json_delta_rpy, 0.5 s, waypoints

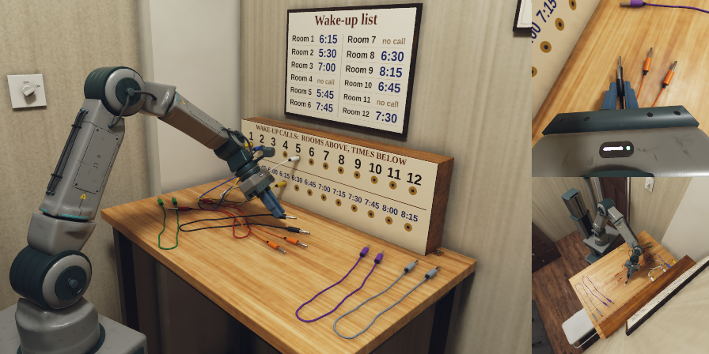R 573 -224 53, 11 -64 -77, -99 -16 0, 13. Camera -378 -719 497, 83 47 -31, 49 -87 2

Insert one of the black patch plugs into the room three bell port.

{"arm": {"position": {"x": 3.9, "y": 94.3, "z": 70.0}, "rotation": {"roll": -0.1, "pitch": -0.1, "yaw": 29.7}, "grip": 0.00}}
